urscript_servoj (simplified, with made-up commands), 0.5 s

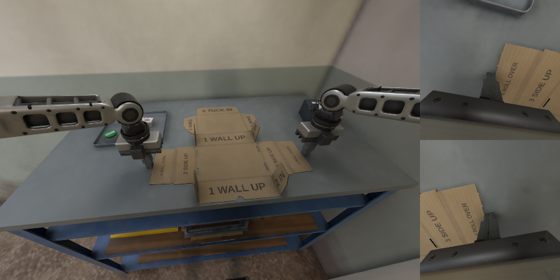R joints 102 63 -118 90 95 -73 26, 457 -380 12, 0 -1 -100, 0 -100 1, 0. L joints 94 37 -107 98 91 -76 60, 455 158 12, 0 1 -100, 1 -100 -1, 0. Torso joints 368. Base. Camera 122 -8 407, 74 -7 -67, -10 -100 0
right: servoj([1.7827, 1.0961, -2.0630, 1.5776, 1.6632, -1.2724, 0.4475])
right: rq_move(255)
left: servoj([1.6419, 0.6500, -1.8669, 1.7037, 1.5930, -1.3181, 1.0519])
left: rq_move(255)
set_torso([0.368])
set_base([0.000, 0.000, 0.0000])

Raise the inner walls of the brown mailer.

right: servoj([1.8924, 1.0883, -2.0762, 1.6184, 1.7108, -1.3518, 0.4779])
right: rq_move(243)
left: servoj([1.7066, 0.6329, -1.8172, 1.7133, 1.6575, -1.3944, 1.0664])
set_torso([0.366])
set_base([0.000, 0.000, -0.0001])
